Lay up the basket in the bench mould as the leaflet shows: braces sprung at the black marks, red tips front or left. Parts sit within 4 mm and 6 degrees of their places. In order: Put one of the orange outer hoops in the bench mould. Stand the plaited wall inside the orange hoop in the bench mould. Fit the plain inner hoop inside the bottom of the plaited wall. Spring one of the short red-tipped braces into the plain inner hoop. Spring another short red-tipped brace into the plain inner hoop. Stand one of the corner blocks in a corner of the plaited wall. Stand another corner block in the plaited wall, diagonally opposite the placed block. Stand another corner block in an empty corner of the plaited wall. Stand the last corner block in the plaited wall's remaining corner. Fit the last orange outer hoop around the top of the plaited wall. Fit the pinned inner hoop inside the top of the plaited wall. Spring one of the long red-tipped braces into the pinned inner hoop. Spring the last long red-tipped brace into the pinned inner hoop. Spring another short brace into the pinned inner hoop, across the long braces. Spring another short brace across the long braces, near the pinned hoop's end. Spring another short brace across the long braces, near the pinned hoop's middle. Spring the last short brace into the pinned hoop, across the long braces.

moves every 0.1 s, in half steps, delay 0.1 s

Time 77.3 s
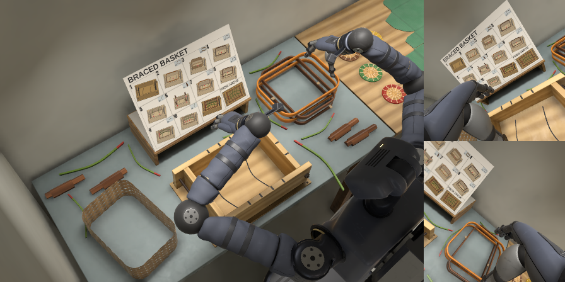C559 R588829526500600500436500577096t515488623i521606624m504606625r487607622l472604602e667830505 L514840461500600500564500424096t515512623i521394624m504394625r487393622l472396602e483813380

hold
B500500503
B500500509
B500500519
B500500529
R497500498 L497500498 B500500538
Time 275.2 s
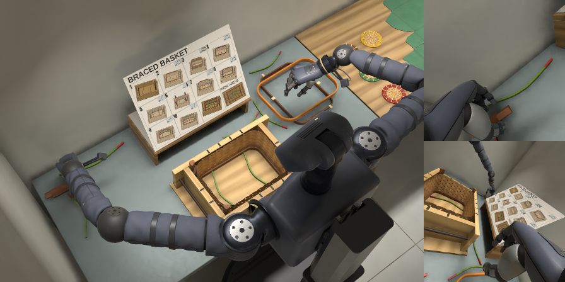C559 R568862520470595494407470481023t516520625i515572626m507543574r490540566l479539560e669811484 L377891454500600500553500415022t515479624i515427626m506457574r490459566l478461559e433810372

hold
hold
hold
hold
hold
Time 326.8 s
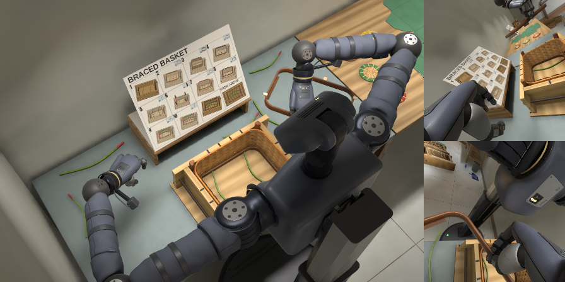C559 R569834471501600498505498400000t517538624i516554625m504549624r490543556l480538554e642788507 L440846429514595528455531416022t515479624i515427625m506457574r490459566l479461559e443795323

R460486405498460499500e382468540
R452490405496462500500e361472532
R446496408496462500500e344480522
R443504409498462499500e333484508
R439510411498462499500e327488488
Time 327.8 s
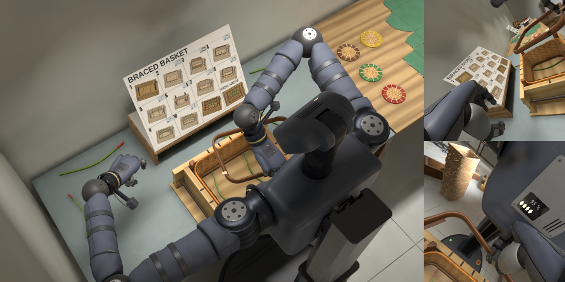C559 R542842429506600498570494429000t517538624i516554625m504549624r490543556l480538554e568783508 L439847428514595528455531416022t515479624i515427625m506457574r490459566l479461559e443795323

R478590524500466500500e460552480
R487576520500474500500e475542487
R494558510499482502500e485530491 Le500498500
R499532502e493514496
R500510500502498501500e497506498
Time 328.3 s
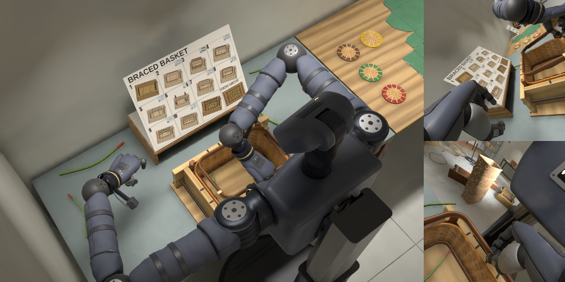C559 R538862433507600498585493448000t517538624i516554625m504549624r490543556l480538554e558795503 L439846429514595528455531416022t515479624i515427625m506457574r490459566l479461559e443795323

hold
R500498500
R500502500
R498520499
R497536501502498501500
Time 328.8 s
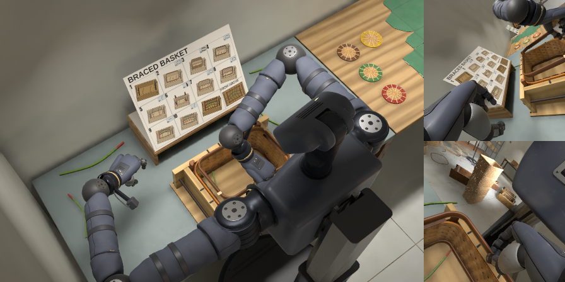C559 R538863433506600499585494448000t517538624i516554625m504549624r490543556l480538554e557796503 L440846429514595528455531416022t515479624i515427625m506457574r490459566l479461559e443795323

R493534507
R491522511
R495520509
R501524503501500503500e500504500
R501524498504500505500
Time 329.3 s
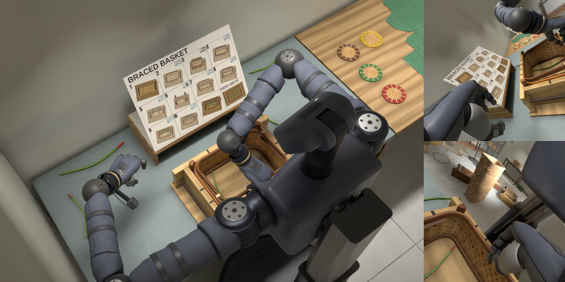C559 R536871435506600500586494449000t517538623i516554625m504549624r490543556l480538554e556801502 L440846429514595528455531416022t515479624i515427625m506457574r490459566l479461559e443795323

R502518497509500505500
R501510498
hold
hold
R500502500t500523489i503486494m501491495l500499500
Rt500508497i501495498m500497498l499500500
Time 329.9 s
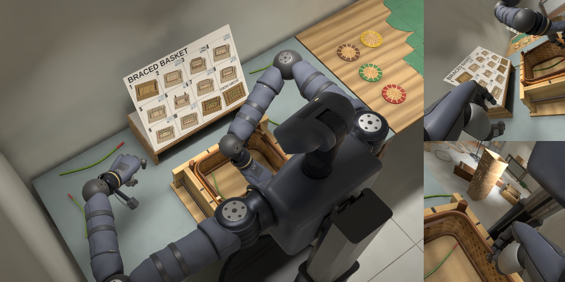C559 R537874434504600503586499449000t517539623i516554625m504549624r490543556l480538554e555801501 L440846428514595528455531416022t515479624i515427625m506457574r490459566l479461559e443795323

Rt500499500i499501500m500501500l500501500
Rt500498500i499502500m499502500l501501500
Rt499497500i499503500m500504500l501500500
Rt499497500i499504500m499505501
Rt499494500i501509500m500513501r500498504l500500502
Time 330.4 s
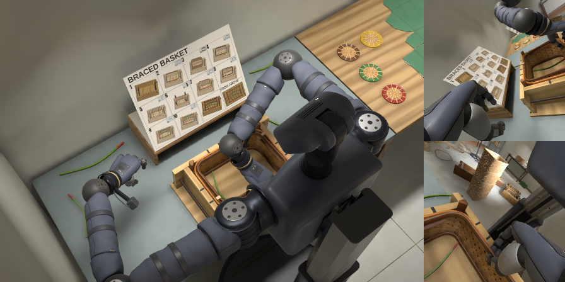C559 R537874434503600503586499448004t517535624i516557625m504551623r490543556l479539554e555801501 L440846429514595528455531416022t515479624i515427625m506457574r490459566l479461559e443795323

Rt499495501i505511501m501515502r500499503l500500502
Ri508511501m503512502r500498507l500501504
Rt499499501i508508501m503503501
R500496500t499500500i504500500r500500504l500501503
R499478502i501495500r500500502l500500502
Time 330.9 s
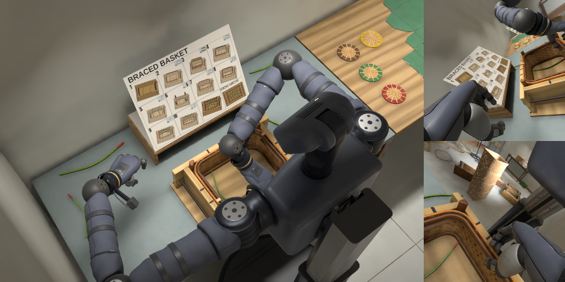C559 R537874434503600503586499448024t516529625i523570626m506567626r490541563l479539558e555801501 L440846429514595528455531416022t515479624i515427625m506457574r490459566l479461559e443795323

R498458503i499494500m500499500r500500502
R498444503
R500442504e506464506
R501464503r500500501
R499488502
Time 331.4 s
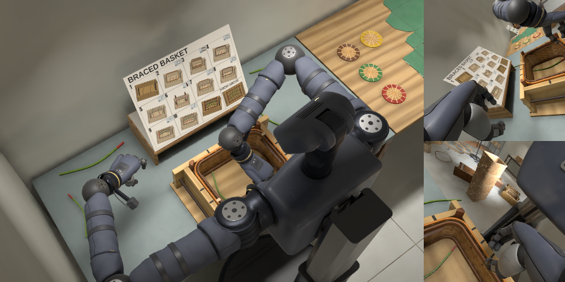C559 R536863435503600503586499448019t515530624i524564626m506565625r490541565l479539560e556795503 L440846429514595528455531416022t515479624i515427625m506457574r490459566l479461559e443795323

hold
R500500500
hold
Rt500495501i500506501m500496497
Rt499483502i498520502m499485485
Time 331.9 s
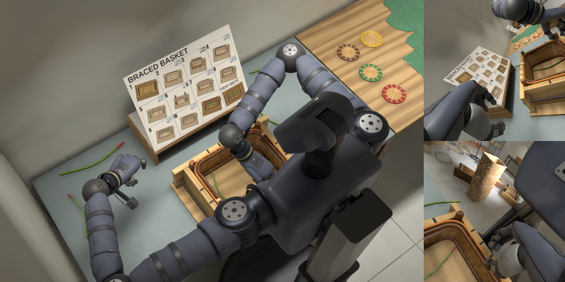C559 R536862435503600503586499449020t515530624i524564626m506565625r490541566l479539560e557794503 L440846429514595528455531416022t515479624i515427625m506457574r490459566l479461559e443795323

Rt500469501i495532501m499479468
Rt500468499i495533498m499486460
Rt500474497i494522496m501494466
Rt500486497i495510497m501500482
Rt500493498m501500492
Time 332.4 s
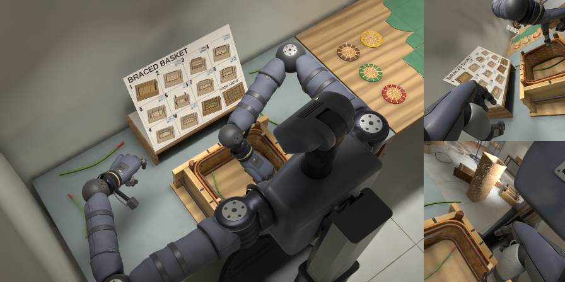C559 R536862435503600503586499448066t515492624i517603625m506544579r490541566l479539560e557794503 L440846429514595528455531416022t515479624i515427625m506457574r490459566l479461559e443795323

hold
R502496501500502500500t500504501i500496501
R508478510500514500500t500512501i500488501
R519460523499528502500t500511501i500488501
R539468547499540502500t500511499i500492499e598474551
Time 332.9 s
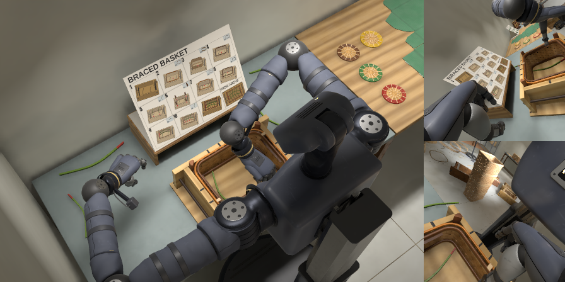C559 R537859436504600503582499443058t515496625i515595626m506544574r490541566l479539560e559793504 L439847428515595528455531416022t515479624i515427625m506457574r490459566l479461559e443795323

R558484566497546501500t500510494i500492490e629484553
R566496576497548501500t500512487i500490484e651494548
R568500577500550500500t501511484i501490484e662498534
R567500574500550500500t501510487i501490490e662496515
R567500574500548500500t501512493i501489496e665500498
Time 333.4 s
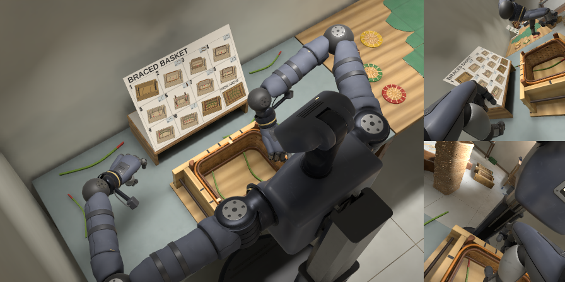C559 R552856455503600500550499413032t516514611i516578609m506544574r490541566l479539560e593789516 L440847429514595528455531416022t515479624i515427625m506457574r490459566l479461559e443795323

R565506575502548501500t501510498i501490499e659500482
R566516573502548501500t501509500i500498500
R562530571500550500500t500502499i500497499m500500499r500500499l500500499
R556548565500550500500t499496500i500497500m500499500r499500500l501500500
R549562558502548501500t500500499i501495500m500500501
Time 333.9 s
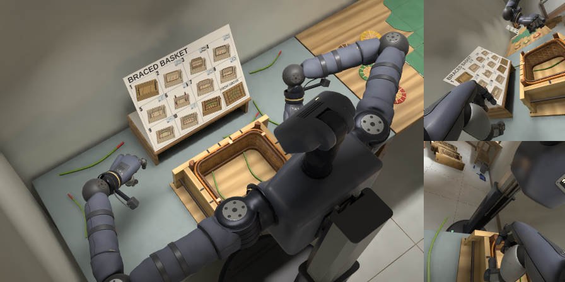C559 R569860474501600499506499400015t517526606i517569607m506544574r490541566l479539559e635791511 L440846429514595528455531416022t515479624i515427625m506457574r490459566l479461559e443795323

R546570551502548501500t500502501m500500501r500500501
R542578547502548501500t501504500
R538582542502548501500t501504500
R535582538503548499500t500504499i500496499m500500499r500500499l500500499
R530578535503546499500t501509496i502490496m500500497r500500497l500500498
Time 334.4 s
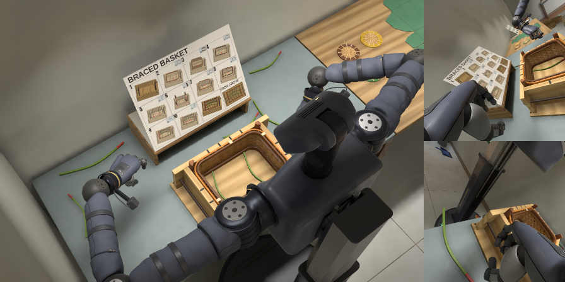C559 R581881487500600499462499408011t517528606i518564607m506543575r490540566l479539560e654798499 L440846429514595528455531416022t515479624i515427625m506457574r490459566l479461559e443795323

R520568524502536501500t500500499i500499500m500500499r500499500l499500500
R512552512502526501500t500499501i499503501m500500501r500500501l500500501
R504528505502516501500
Ri499503501
hold
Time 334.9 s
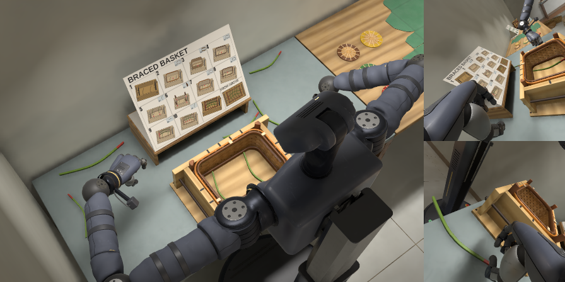C559 R585894492500600500439500421008t517530606i518563607m506543574r490540566l479539560e658800496 L440846429514595528455531416022t515479624i515427625m506457574r490459566l479461559e443795323

hold
hold
R498528499e481504516
R498556499500498500500
R497568501
R500566500
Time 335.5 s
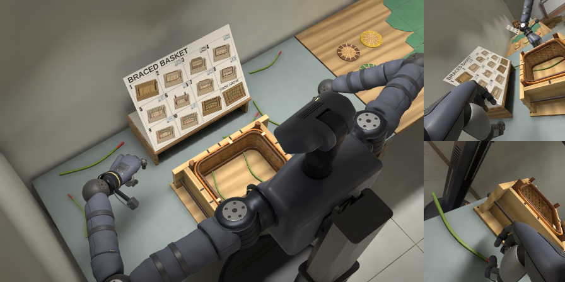C559 R584900492500600500439500420009t517530606i518564608m506543574r490540566l479539560e654801499 L440846428514595528455531416022t515479624i515427625m506457574r490459566l479461559e443795323

R500554500
R500538500
R500520500
hold
hold
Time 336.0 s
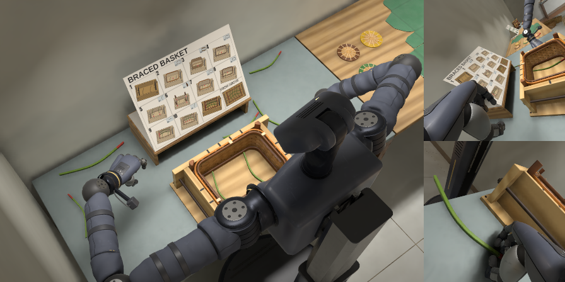C559 R584913492500600500440500420009t517530606i518564608m506543574r490540566l479539560e648807503 L440846429514595528455531416022t515479624i515427625m506457574r490459566l479461559e443795323

hold
Rt500505500i500495500
hold
hold
Ri500495500
Rt500501500i501495500
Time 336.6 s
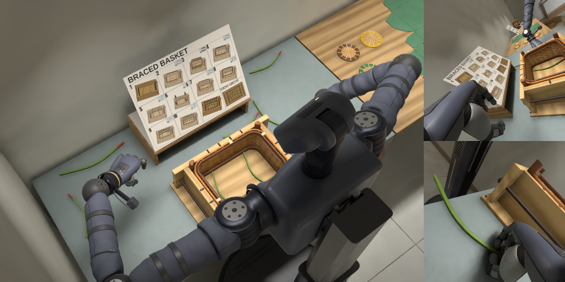C559 R584913492500600500440500420002t517534606i518560608m506543574r490540566l479539560e648807502 L440846429514595528455531416022t515479624i515427625m506457574r490459566l479461559e443795323

Rt500501500i501495500
Rt500502500i501495500
Rt500499500i500499500
Rt501505496i501494496m500500499r500500499l500500499
Rt502512492i502489491m500500497r500500497l500500497
Rt502518489i503485488l501500497
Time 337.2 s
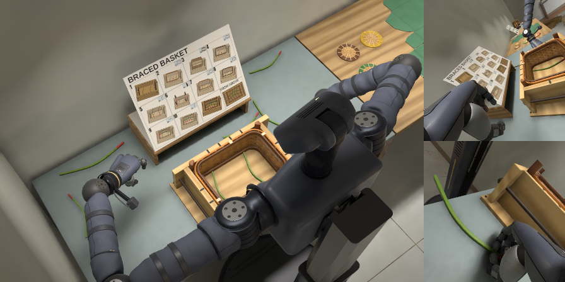C559 R584913492500600500440500420000t517535606i519554608m506543574r490540566l479539560e648807502 L440846429514595528455531416022t515479624i515427625m506457574r490459566l479461559e443795323

Rt502517491i503485490m500500497r500500497
R501494498t502517490i502484489m500500497r500500497l501501497
R501486498i503484489m500500497
R500476500t503517490m500500497r500500497
R497466501m500500497r500500497l500500498
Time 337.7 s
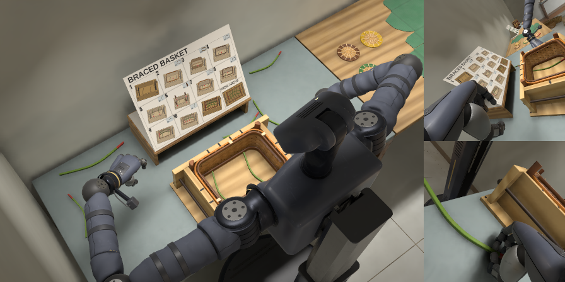C559 R585911492500600500440500420000t517536606i519554608m506544569r490540561l479540555e649806502 L440846429514595528455531416022t515479624i515427625m506457574r490459566l479461559e443795323

R500460500
R501462498m500500497r500501497l500500498
R500472500
R500486500
Rm500501498r499501499l500501499
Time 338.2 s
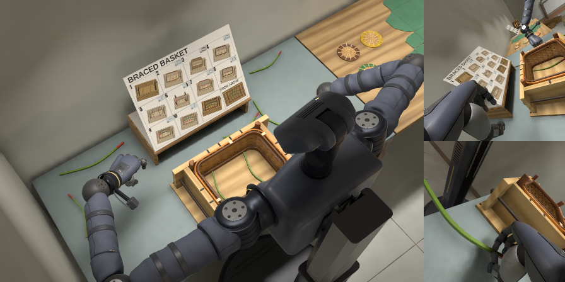C559 R584902492500600500440500420000t517536606i519554608m507544565r491541557l479540552e654803499 L440846429514595528455531416022t515479624i515427625m506457574r490459566l479461559e443795323

hold
hold
R500500500r500501499l501498502
hold
hold
Rl501499502
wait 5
R500496500e495492504 L500496500
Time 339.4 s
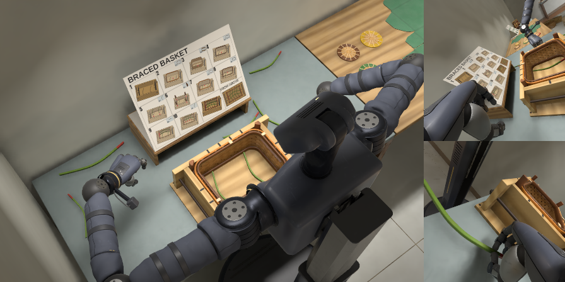C559 R584902492500600500440500420000t517536606i519554608m507545563r490543556l479538554e654803499 L440846429514595528455531416022t515479624i515427625m506457574r490459566l479461559e443795323

R500486500e495482504 L500486500e500486500
R500472500e496470502 L500472500e500472500
R501460498e500460500 L500458500e500462500
R500448500e504456498 L500448500e501456498
R500448500e504456498 L501448498e501456498
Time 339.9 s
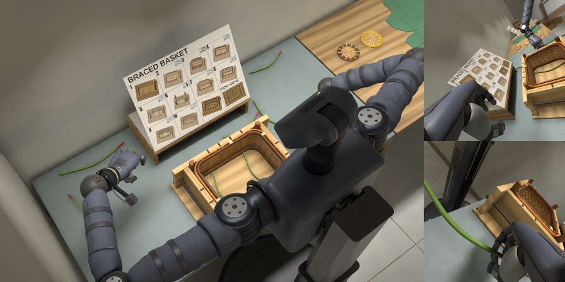C559 R584895492500600500440500420000t517536606i519554608m507545563r490543556l479538554e654796500 L439839429514595528455531416022t515479624i515427625m506457574r490459566l479461559e443790323

R500452500e501456498 L500452500e501458498
R500458500e500460500 L500458500e500460500
R500460500e500462500 L500460500e500460500
R500462500e499462502 L500462500e500460500
R500462500e499460502 L500462500e499460502
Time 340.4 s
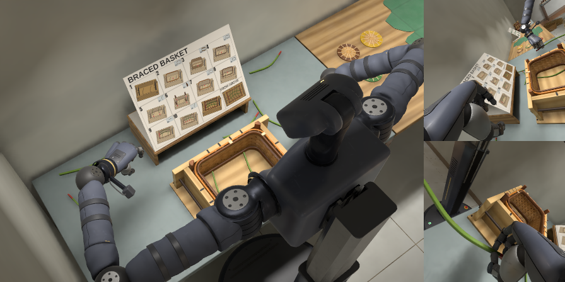C559 R584882492500600500440500420000t517536606i519554608m507545563r490543556l479538554e655785499 L440827429514595528455531416022t515479624i515427625m506457574r490459566l479461559e443779323

R500462500e497460501 L500462500e499460502
R500460500e499460502 L500460500e500458500
R500464500e496460502 L500464500e499458502
R500476500e492466505 L502476501e499464502
R501490498 L502490501
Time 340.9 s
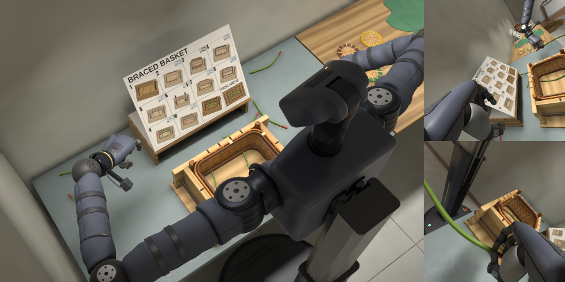C559 R584872492500600500440500420000t517536606i519554608m507545563r490543556l479538554e654774499 L440817429514595528455531416022t515479624i515427625m506457574r490459566l479461559e443768323

L500498500
hold
hold
hold
R486480492500494500500
R467466477500484500500
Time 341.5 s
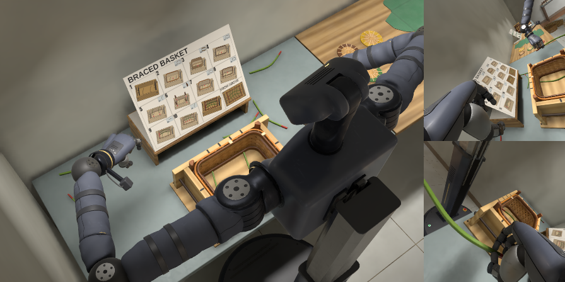C559 R584872492500600500440500420000t517536606i519554608m507545563r490543556l479538554e654772500 L440817429514595528455531416022t515479624i515427625m506457574r490459566l479461559e443765323

R443470458500472500500
R427484443498462499500
R416492437497456501500e397514557
R415496436499454502500e382510555
R416498437499456502500
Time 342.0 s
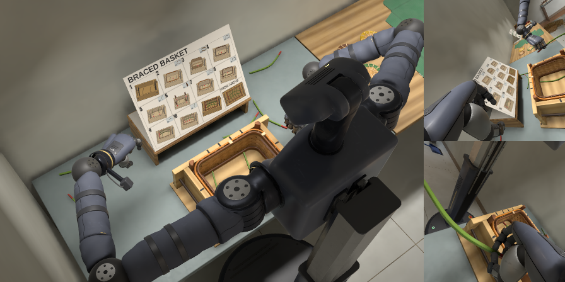C559 R569866480500600499464499407000t517536606i519554608m507545563r490543556l479538554e639774509 L440816429514595528455531416022t515479624i515427625m506457574r490459566l479461559e443765323

R419498434499456502500
R419500434499456502500
R418500436500456500500e360516510
R415500436500456500500e358516498
R416500437499456502500e361518483
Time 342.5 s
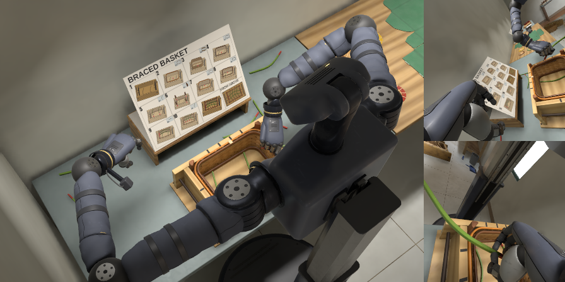C559 R547866462500600499505499400000t517536606i519554608m507545563r490543556l479538554e603779516 L440816429514595527455531416022t515479624i515427625m506457574r490459566l479461559e443765323

R418502436497456501500
R418502436499456502500
R418502436499456502500
R418504436499456502500e379520433
R418508438500458500500
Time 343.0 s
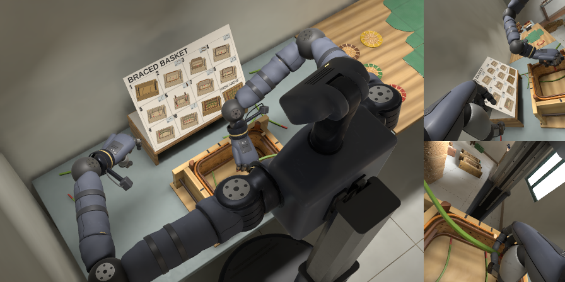C559 R524867445500600497545498411000t517536606i519554608m507545563r490543556l479538554e568785506 L440816429514595527455531416022t515479624i515427625m506457574r490459566l479461559e443765323

R425512442500460500500e409540419
R446524458499470502500e446554432
R471530475499482502500e474550451
R489522491502492501500e491528473
R498508499
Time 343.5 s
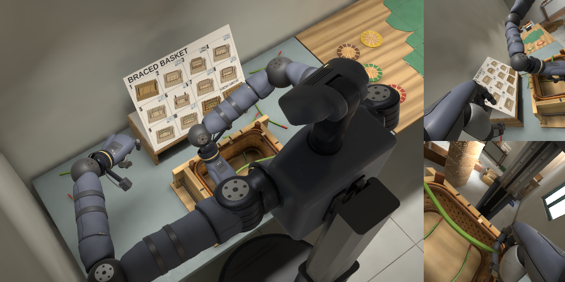C559 R508872432501600496570497429000t517536606i519554608m507545563r490543556l479538554e548796488 L439817428514595528455531416022t515479624i515427625m506457574r490459566l479461559e443765323

hold
hold
R498500503501502503500
R499502506502502504500e510512504
R501516505502502504500e519530500
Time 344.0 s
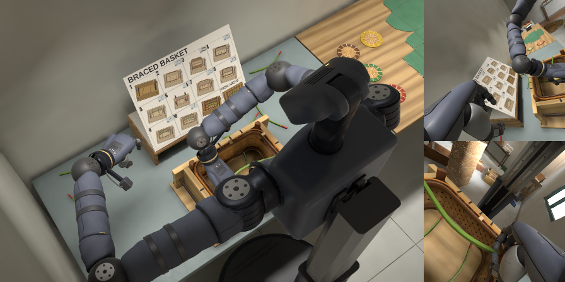C559 R507873432500600497570498429000t517536606i519554608m507545563r490543556l479538554e548797487 L439817429514595528455531416022t515479624i515427625m506457574r490459566l479461559e443765323

R507528504500502504500e523538497
R509524505497500505500e525530501
R509512505497500505500e522520506
R509504505498500503500e516512508
R507502507
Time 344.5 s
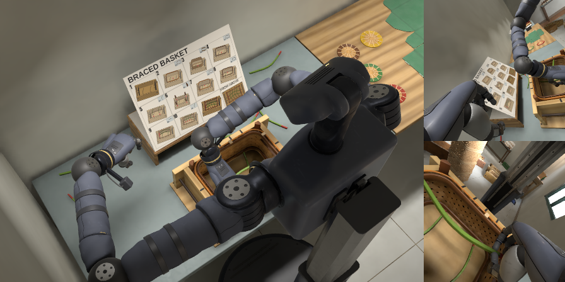C559 R508878433496600497570500428000t517536606i519554608m507545563r490543556l479538554e554804487 L440816429514595528455531416022t515479624i515427625m506457574r490459566l479461559e443765323

R507502507500496500500
R509502505500494500500
R509502508501494498500
R511504509502494497500
R511506509502496497500
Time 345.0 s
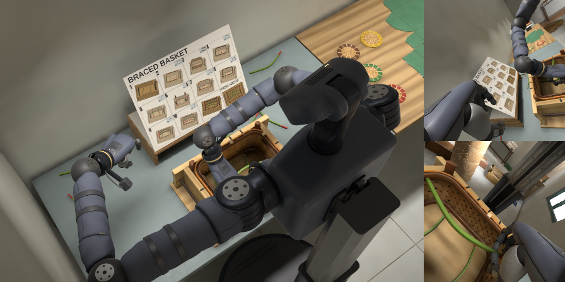C559 R510878434495600496572501431000t516536606i519554608m507545563r490543556l479538554e555805488 L439817428515595528455531416022t515479624i515427625m506457574r490459566l479461559e443765323

R507510507502498497500e502512492
R507514504504500493500e499518486
R505518503507500493500e495518481
R505518503507500493500e494516480
R503516502507500493500e494516480
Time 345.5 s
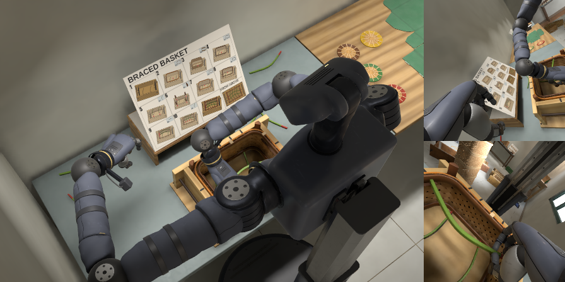C559 R510881435500600499573499432000t515536606i519554608m507545563r490543556l479538554e554807485 L439817428514595528455531416022t515479624i515427625m506457574r490459566l479461559e443765323

R501510498e497516482
R500504496502502497500e501516487
R497502493500502500500e500512488
R494500491e500512488
R494500494
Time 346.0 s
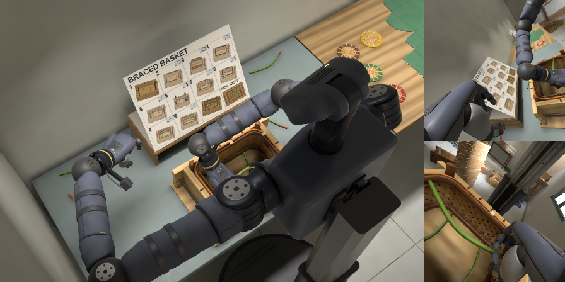C559 R510883434504600502573498431000t516536606i519554608m507545563r490543556l479538554e553811480 L440816429514595528455531416022t515479624i515427625m506457574r490459566l479461559e443765323

hold
hold
hold
Li500499500
Lt500503501i499495501
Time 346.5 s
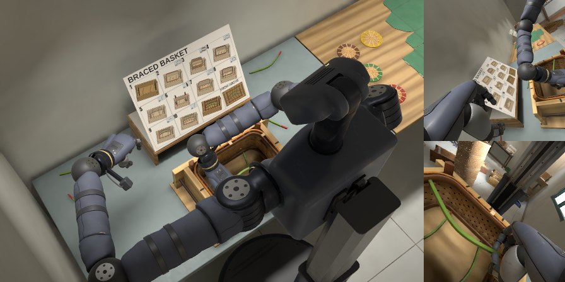C559 R509883434504600502573499431000t516536606i519554608m507545563r490543556l479538554e553812479 L440816429514595528455531416022t515479624i515427625m506457574r490459566l479461559e443765323

Lt500513502i499485502
Lt501524501i500475500
Lt501527498i501475497
Lt501521497i501483497
hold
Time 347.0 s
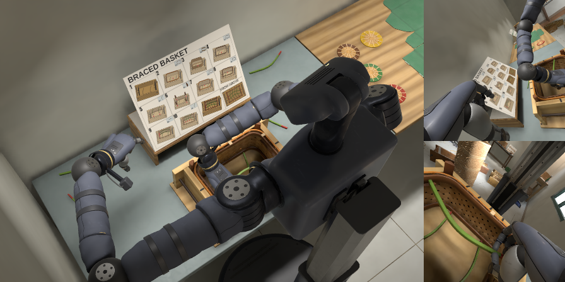C559 R509883433504600502573499431000t516536606i519554608m507545563r490543556l479538554e553812479 L440816429514595528455531416056t515501626i515403626m506457574r490459566l479461559e443765323

Li500497499
hold
Rt503513493i502488492 L497498501499498502500t500496501i500503501
Rt501505498i501495498 L481490507498492503500t500488502i500509501
Rt500499500i500501500 L465486516498482508500t500486501i500511500
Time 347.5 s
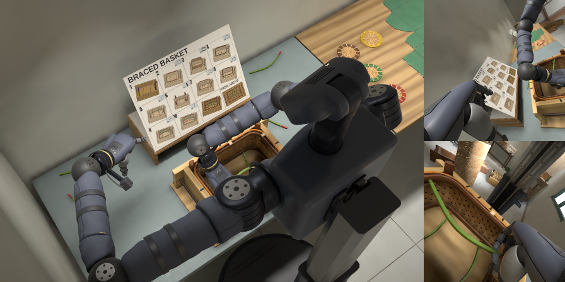C559 R509883433504600502573499431000t516536606i519554608m507545563r490543556l479538554e553812479 L439816429514595527455531416069t516512623i515398625m506457574r490459566l479461559e443765323

Rt500497500i499502500 L440504525494474513500t500488498
Rt500496500i499504500 L422526532493470515500t499490493i500504498
Rt500496500i499505500 L413540536493470515500t500489486i500507488
Rt501495500i499508500m500499505r500500503l500500502 L411544535492468514500t500489484i500512482e477508542
Rt501498501m500498507r500499504 L413546536492468514500t501489488i501510484e476504546
